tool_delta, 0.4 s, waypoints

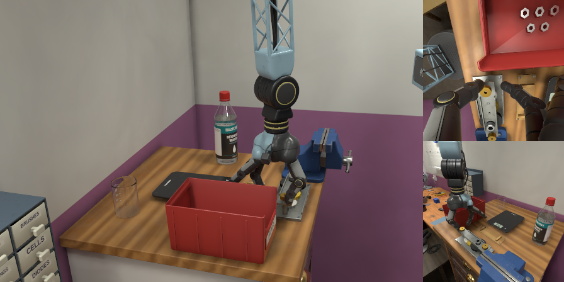R 142 566 1053, 1 100 0, -90 1 44, 34, tips 0 -32 177, 30 125 157, 0 25 178, -30 124 157. Camera 643, -2 36 93, 100 5 0

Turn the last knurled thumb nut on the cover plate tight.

R487465500499500500495t500505499i500500500m500500500
